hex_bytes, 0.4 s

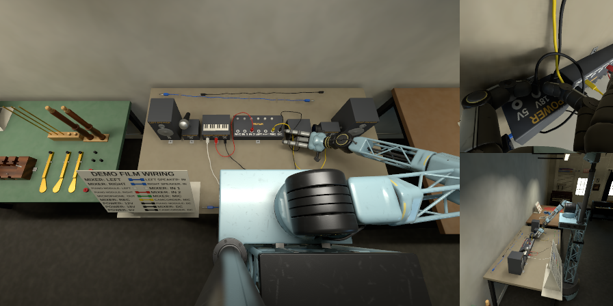R 395 1088 491, -52 77 36, -83 -56 1, 17, tips 0 -20 157, 30 125 157, 0 20 160, -30 125 157. Base. Head 0 69. Camera 1114, 0 93 36, 100 0 0

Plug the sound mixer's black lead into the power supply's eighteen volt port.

8018177FD800800800F178008357F68008008008007B4802800800800800800800800800
